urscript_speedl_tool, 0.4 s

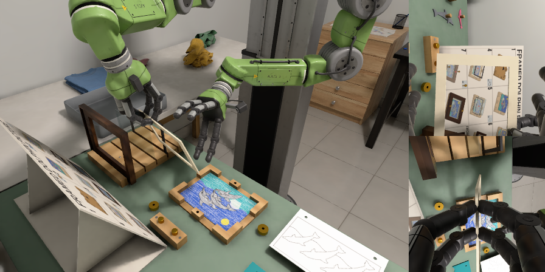R -137 368 604, 24 95 21, 72 -32 62, 0, tips 18 -5 146, 18 7 146, -18 6 146, -18 -6 145. L -23 412 574, -42 32 -85, -27 -94 -22, 126, tips 19 79 144, 18 -77 145, -18 -78 144, -18 78 144. Base. Camera 610, 0 58 82, 100 0 0

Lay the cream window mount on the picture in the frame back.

speedl(in_tool([0.000, 0.000, 0.000, 0.00, 0.00, 0.00]), a=5) # right
rq_move(255) # right
set_thumb([0.000, 0.000, 0.000]) # right
set_index([0.000, 0.000, 0.000]) # right
set_middle([0.000, 0.000, 0.000]) # right
set_ring([0.000, 0.000, 0.000]) # right
speedl(in_tool([-0.032, 0.005, 0.077, 0.07, -0.02, 0.06]), a=5) # left
rq_move(0) # left
set_thumb([0.000, 0.007, -0.002]) # left
set_index([0.000, -0.019, -0.009]) # left
set_middle([0.000, -0.014, -0.005]) # left
set_ring([0.000, 0.014, -0.003]) # left
set_base([0.000, 0.000, 0.000])
